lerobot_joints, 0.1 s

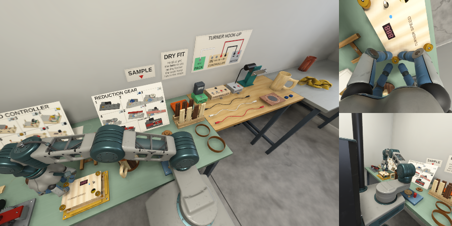R joints 1 -78 59 41 -2 81 -33, 344 514 80, 0 0 -100, -36 93 0, 30, tips 0 -24 158, 24 0 158, 0 24 158, -24 0 158. Torso joints 585. Base. Camera 15 134 709, 65 -26 -71, -37 -93 0
{"j1.pos": 1.2, "j2.pos": -78.0, "j3.pos": 58.6, "j4.pos": 40.8, "j5.pos": -1.5, "j6.pos": 80.7, "j7.pos": -32.6, "grip.pos": 18, "thumb_x.pos": 0.0, "thumb_y.pos": -24.4, "thumb_z.pos": 157.6, "index_x.pos": 24.2, "index_y.pos": 0.0, "index_z.pos": 157.6, "middle_x.pos": 0.0, "middle_y.pos": 24.2, "middle_z.pos": 157.7, "ring_x.pos": -23.9, "ring_y.pos": 0.0, "ring_z.pos": 157.5, "t1.pos": 585.4, "forward.pos": 0.0, "left.pos": 0.0, "turn_left.pos": 0.0}

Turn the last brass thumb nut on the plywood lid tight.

{"j1.pos": 1.4, "j2.pos": -78.4, "j3.pos": 59.0, "j4.pos": 40.0, "j5.pos": -1.1, "j6.pos": 81.2, "j7.pos": -60.4, "grip.pos": 18, "thumb_x.pos": 0.0, "thumb_y.pos": -24.6, "thumb_z.pos": 157.7, "index_x.pos": 24.3, "index_y.pos": 0.0, "index_z.pos": 157.6, "middle_x.pos": 0.0, "middle_y.pos": 24.6, "middle_z.pos": 157.7, "ring_x.pos": -23.9, "ring_y.pos": 0.0, "ring_z.pos": 157.6, "t1.pos": 585.7, "forward.pos": 0.2, "left.pos": 0.0, "turn_left.pos": 0.0}
